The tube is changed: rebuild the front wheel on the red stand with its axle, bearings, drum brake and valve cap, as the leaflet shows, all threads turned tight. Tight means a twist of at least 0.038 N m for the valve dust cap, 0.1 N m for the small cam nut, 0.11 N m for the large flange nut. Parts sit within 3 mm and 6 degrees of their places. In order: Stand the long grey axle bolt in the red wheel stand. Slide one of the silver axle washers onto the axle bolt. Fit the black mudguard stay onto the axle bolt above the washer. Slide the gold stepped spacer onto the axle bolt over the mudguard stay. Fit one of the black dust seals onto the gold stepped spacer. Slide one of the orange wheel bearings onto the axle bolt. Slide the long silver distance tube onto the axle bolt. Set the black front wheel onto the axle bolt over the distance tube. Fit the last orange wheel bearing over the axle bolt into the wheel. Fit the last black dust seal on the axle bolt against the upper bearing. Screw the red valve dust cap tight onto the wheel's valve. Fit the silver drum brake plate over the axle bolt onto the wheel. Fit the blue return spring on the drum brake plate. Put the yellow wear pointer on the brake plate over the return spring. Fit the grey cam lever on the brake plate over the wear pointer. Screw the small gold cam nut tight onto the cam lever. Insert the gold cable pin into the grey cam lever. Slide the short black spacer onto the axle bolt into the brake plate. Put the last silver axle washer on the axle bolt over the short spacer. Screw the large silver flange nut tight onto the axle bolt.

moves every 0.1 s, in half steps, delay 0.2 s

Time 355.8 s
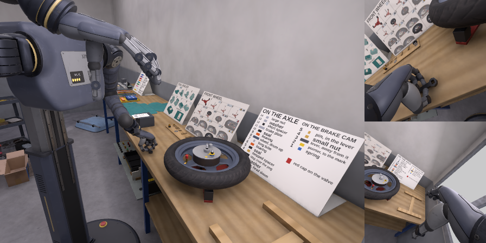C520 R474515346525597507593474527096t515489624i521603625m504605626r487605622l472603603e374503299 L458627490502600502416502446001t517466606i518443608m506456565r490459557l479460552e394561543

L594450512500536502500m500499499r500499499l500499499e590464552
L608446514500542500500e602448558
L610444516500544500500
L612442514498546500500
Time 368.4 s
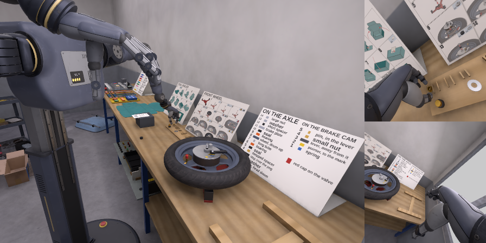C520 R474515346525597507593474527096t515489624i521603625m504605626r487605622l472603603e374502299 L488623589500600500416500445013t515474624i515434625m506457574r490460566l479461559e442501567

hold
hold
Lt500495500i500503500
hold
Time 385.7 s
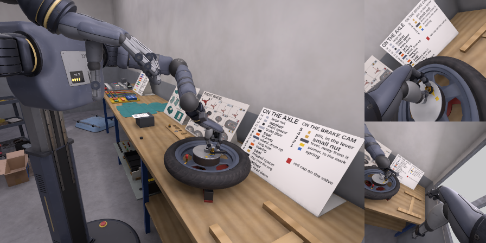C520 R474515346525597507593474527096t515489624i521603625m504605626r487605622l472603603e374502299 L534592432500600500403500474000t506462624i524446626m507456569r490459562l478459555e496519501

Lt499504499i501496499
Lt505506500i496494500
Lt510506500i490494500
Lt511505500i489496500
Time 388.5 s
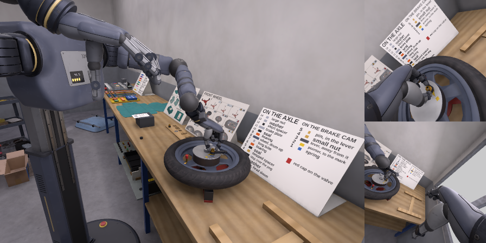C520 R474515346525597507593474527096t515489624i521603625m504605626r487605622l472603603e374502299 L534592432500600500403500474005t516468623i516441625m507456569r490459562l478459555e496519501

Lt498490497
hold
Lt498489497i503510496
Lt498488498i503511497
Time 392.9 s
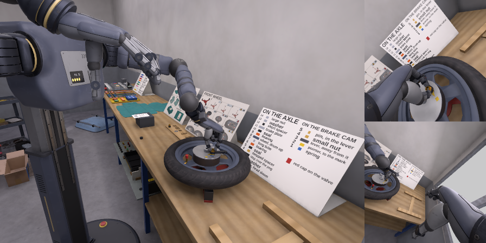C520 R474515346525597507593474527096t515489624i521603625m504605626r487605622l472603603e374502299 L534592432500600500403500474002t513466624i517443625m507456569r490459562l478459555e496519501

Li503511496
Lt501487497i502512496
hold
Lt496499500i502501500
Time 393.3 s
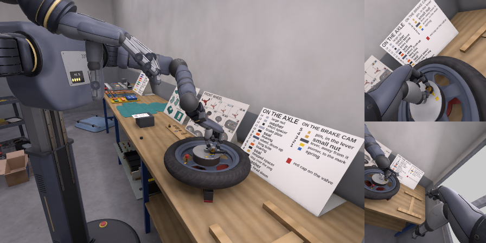C520 R474515346525597507593474527096t515489624i521603625m504605626r487605622l472603603e374502299 L534592432500600500403500474000t509463624i523444625m507456569r490459562l478459555e496519501

Lt494502500i503498500
Lt496503500i503497500
Lt501505500i499495500
Lt507506500i493494500
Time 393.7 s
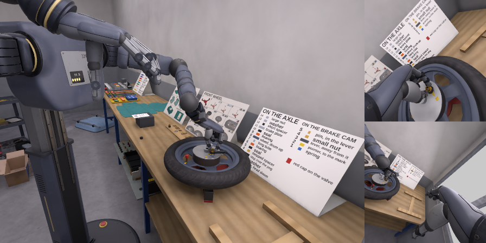C520 R474515346525597507593474527096t515489624i521603625m504605626r487605622l472603603e374502299 L534593432500600500403500474000t503463624i527445625m507456569r490459562l478459555e496519501

Lt511506500i489494500
Lt510503500i491498500
Lt507498499i496503499
Lt503491498i500509498
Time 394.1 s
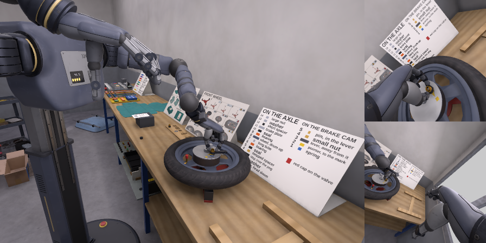C520 R474515346525597507593474527096t515489624i521603625m504605626r487605622l472603603e374502299 L534593432500600500403500474008t513470624i517438625m507456569r490459562l478459555e496519501

Lt501488498i501512498
Lt498489498i501511498
hold
Lt498489497i503510497
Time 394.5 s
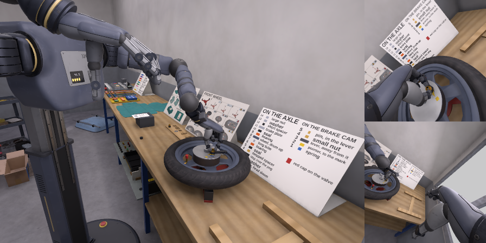C520 R474515346525597507593474527096t515489624i521603625m504605626r487605622l472603603e374502299 L534592432500600500403500474002t516466624i516442625m507456569r490459562l478459555e496519501

Lt498489497
Lt498488497i503511496
Lt499488497i503511496
Lt499487497
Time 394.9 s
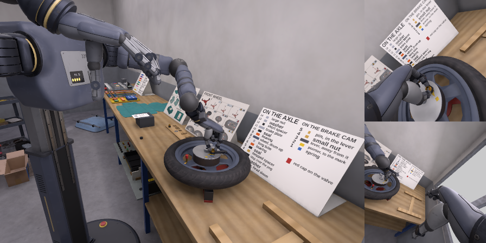C520 R474515346525597507593474527096t515489624i521603625m504605626r487605622l472603603e374502299 L534592432500600500403500474001t512465624i518443626m507456569r490459562l478459555e496519501

Li501511496
Li500511497
Lt497498500i503502500
Lt495500500i504500500
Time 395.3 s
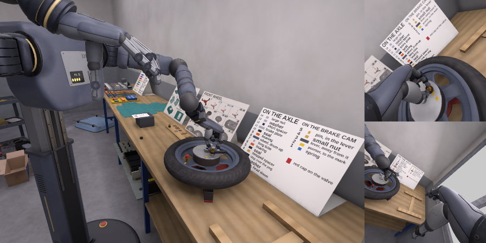C520 R474515346525597507593474527096t515489624i521603625m504605626r487605622l472603603e374502299 L534592432500600500403500474000t508463624i522444625m507456569r490459562l478459555e496519501

Lt495501500i505498500
Lt498503500i501497500
L500500500t505506500i496494500
Lt510507500i490494500
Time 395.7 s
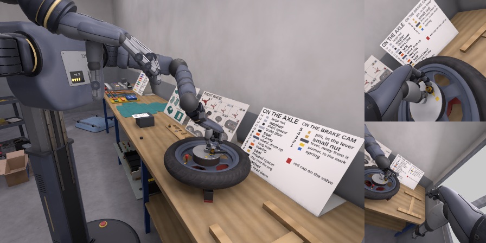C520 R474515346525597507593474527096t515489624i521603625m504605626r487605622l472603603e374502299 L534593432500600500403500474000t503463624i527444626m507456569r490459562l478459555e496519501

Lt512505500i490496500
Lt508500499i494501499
Lt504494498i498507498
Lt501489498i501511498
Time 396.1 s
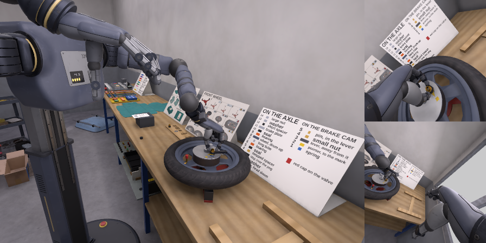C520 R474515346525597507593474527096t515489624i521603625m504605626r487605622l472603603e374502299 L535593432500600500403500474008t515470624i516438625m507456569r490459562l478459555e496519501

Lt500488498i501511498
Lt498489497i502511497
hold
Lt498489497i503511496
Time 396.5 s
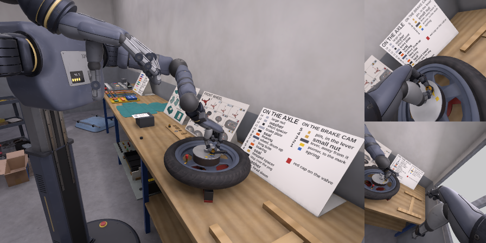C520 R474515346525597507593474527096t515489624i521603625m504605626r487605622l472603603e374502299 L534592432500600500403500474002t515466624i516442626m507456569r490459562l478459555e496519501

Lt498488497
Li503511496
Lt499487497
Li502511497
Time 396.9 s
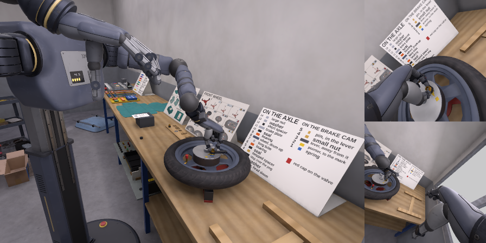C520 R474515346525597507593474527096t515489624i521603625m504605626r487605622l472603603e374502299 L535593432500600500403500474001t512465624i518443625m507456569r490459562l478459555e496519501

Lt501487498i501512497
hold
Lt496499500i504501500
Lt494501499i505498499
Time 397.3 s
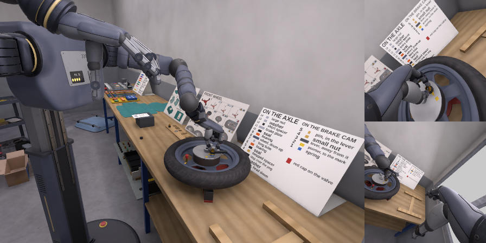C520 R474515346525597507593474527096t515489624i521603625m504605626r487605622l472603603e374502299 L534592432500600500403500474000t508463624i523445626m507456569r490459562l478459555e496519501

Lt496503499i503497499
Lt502505500i498495500
Lt508507500i492494500
Lt512506500i490495500
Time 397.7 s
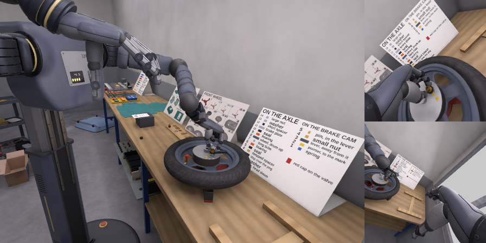C520 R474515346525597507593474527096t515489624i521603625m504605626r487605622l472603603e374502299 L535593432500600500403500474000t503464623i527443625m507456569r490459562l478459555e496519501

Lt510502500i492498500
Lt505496499i496504499
Lt502490498i500510498
Lt501488498i502512498
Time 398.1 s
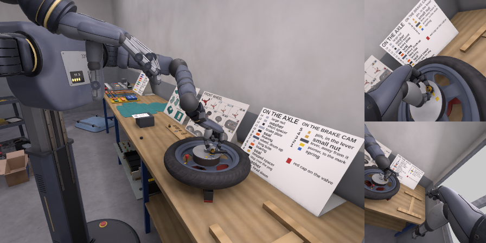C520 R474515346525597507593474527096t515489624i521603625m504605626r487605622l472603603e374502299 L534593432500600500403500474008t515470624i516438625m507456569r490459562l478459555e496519501

L500500500t498489498i502511498
Li502511497
Lt498489497
Lt499489497i503511496
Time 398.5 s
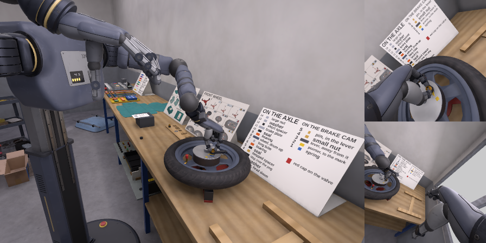C520 R474515346525597507593474527096t515489624i521603625m504605626r487605622l472603603e374502299 L534592432500600500403500474002t515466624i516442626m507456569r490459562l478459555e496519501

Lt499488497
Lt499487497i503511496
hold
Lt500487497i501511496
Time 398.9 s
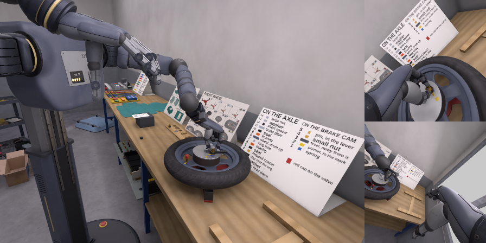C520 R474515346525597507593474527096t515489624i521603625m504605626r487605622l472603603e374502299 L535593432500600500403500474000t510465624i520444626m507456569r490459562l478459555e496519501

Li500511497
Lt497498500i503502500
Lt495501500i504499500
Lt495502500i504498500
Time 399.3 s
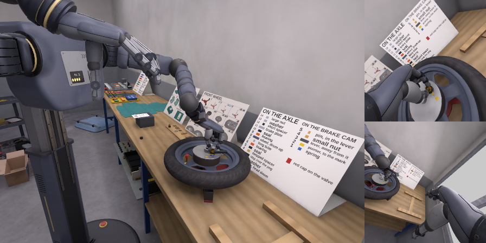C520 R474515346525597507593474527096t515489624i521603625m504605626r487605622l472603603e374502299 L534593432500600500403500474000t507462624i523445626m507456569r490459562l478459555e496519501

Lt500504500i501496500
Lt506506500i495494500
Lt511506500i490494500
Lt511504500i490496500
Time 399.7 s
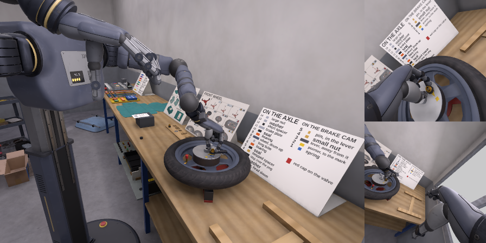C520 R474515346525597507593474527096t515489624i521603625m504605626r487605622l472603603e374502299 L535593432500600500403500474001t504465624i526442626m507456569r490459562l478459555e496519501

Lt507499499i494502499
Lt503493498i499508498
Lt501488497i501512497
Lt499489498i502512498
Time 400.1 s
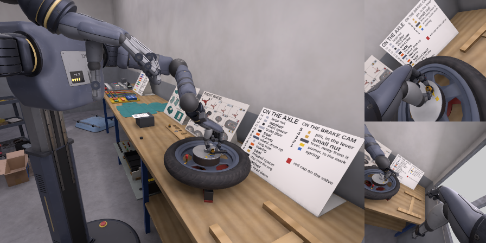C520 R474515346525597507593474527096t515489624i521603625m504605626r487605622l472603603e374502299 L535593432500600500403500474006t516468623i516439625m507456569r490459562l478459555e496519501

Lt498489498
Li502511497
Lt498489497i502511496
Lt498488497i503511496
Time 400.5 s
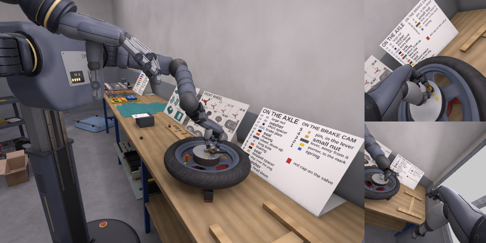C520 R474515346525597507593474527096t515489624i521603625m504605626r487605622l472603603e374502299 L535592432500600500403500474002t514466624i516443626m507456569r490459562l478459555e496519501

Lt499487497i504511496
Lt499487497
Lt501487497i502511496
hold
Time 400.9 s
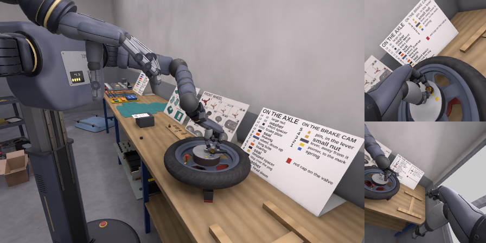C520 R474515346525597507593474527096t515489624i521603625m504605626r487605622l472603603e374502299 L534593432500600500403500474000t509464624i521444626m507456569r490459562l478459555e496519501

Lt497498500i502502500
Lt495500500i503500500
Lt494501500i504499500
Lt498503500i502497500
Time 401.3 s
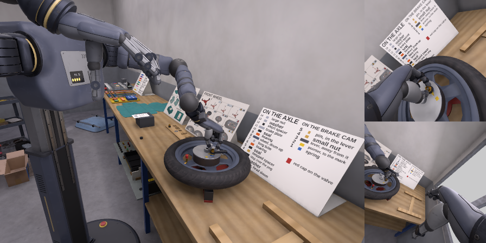C520 R474515346525597507593474527096t515489624i521603625m504605626r487605622l472603603e374502299 L534593432500600500403500474000t505463624i525445626m507456569r490459562l478459555e496519501

Lt504505500i497494500
Lt510506500i492494500
Lt512505500i489495500
Lt509501499i493499499
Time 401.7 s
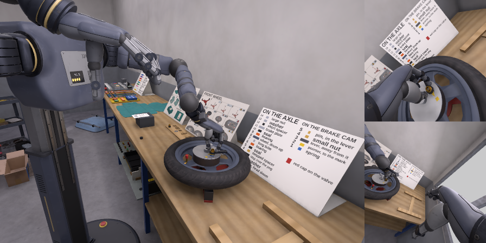C520 R474515346525597507593474527096t515489624i521603625m504605626r487605622l472603603e374502299 L535593432500600500403500474003t506466624i525441626m507456569r490459562l478459555e496519501

Lt504495499i497505499
Lt502490498i501511498
Lt501488498i502512498
Lt498489497i501511497
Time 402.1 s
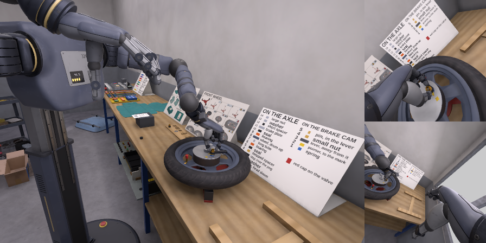C520 R474515346525597507593474527096t515489624i521603625m504605626r487605622l472603603e374502299 L535593432500600500403500474003t516467624i516441625m507456569r490459562l478459555e496519501

Li501511497
L500502500t497489497i502511497
Lt498489497i503511496
Lt499488497i504511496
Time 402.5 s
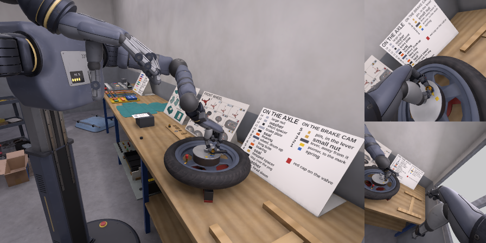C520 R474515346525597507593474527096t515489624i521603625m504605626r487605622l472603603e374502299 L535593432500600500403500474002t514466624i516442626m507456569r490459562l478459555e496519501

Lt499487497
Lt500487497i503511496
Lt501487498i501511497
Li500511497
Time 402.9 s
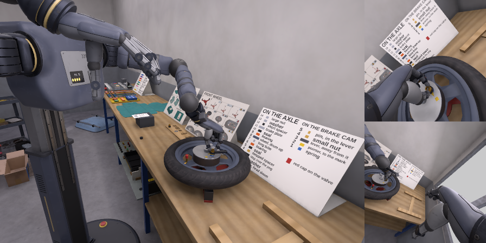C520 R474515346525597507593474527096t515489624i521603625m504605626r487605622l472603603e374502299 L534593432500600500403500474000t509464624i521444625m507456569r490459562l478459555e496519501

Lt497499500i503501500
Lt495502499i505499499
Li504498499
Lt501505500i499495500
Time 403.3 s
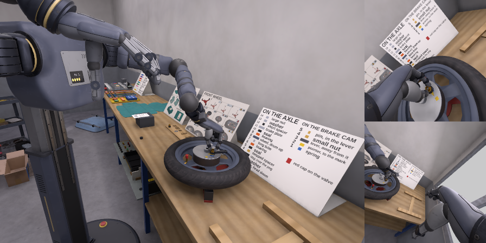C520 R474515346525597507593474527096t515489624i521603625m504605626r487605622l472603603e374502299 L534593432500600500403500474000t505463624i526445625m507456569r490459562l478459555e496519501

Lt507506500i493493500
Lt511506500i489494500
Lt510503500i491498500
Lt506498500i495503500
